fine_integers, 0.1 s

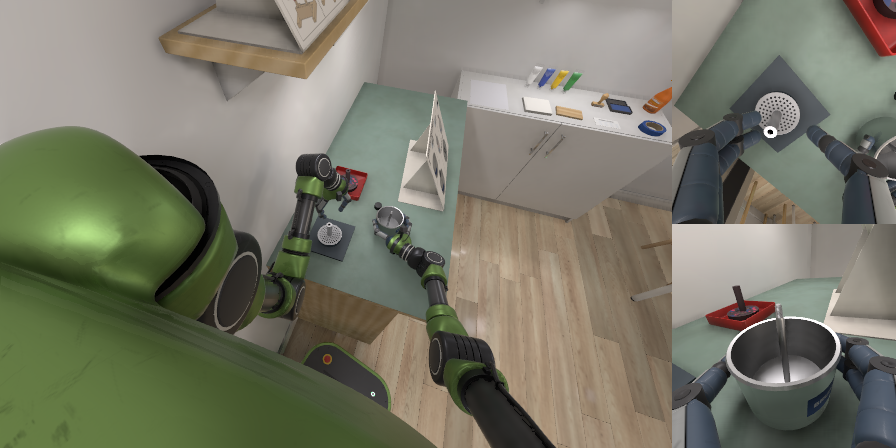R 645 161 48, 73 66 -20, 67 -74 0, 96, tips 0 -57 145, 12 57 146, -12 57 146. L 508 335 139, -7 6 -100, 82 -57 -9, 49, tips 0 34 146, 12 -33 146, -12 -33 146. Base. Camera 90 40 850, 45 30 -84, 55 -83 0
64452,16117,4836,-19938,-7624,-16261,9648,0,-5682,14502,1151,5654,14609,-1152,5698,14604,50800,33503,13879,-27089,-14206,513,4918,0,3374,14567,1152,-3257,14617,-1151,-3250,14612,0,0,0

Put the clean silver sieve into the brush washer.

64389,15993,4235,-20065,-7639,-16202,8166,0,-2902,14496,1151,3737,14629,-1152,3682,14633,48005,32494,12698,-27513,-13367,624,4914,0,3368,14572,1151,-3188,14604,-1151,-3258,14606,3,14,4
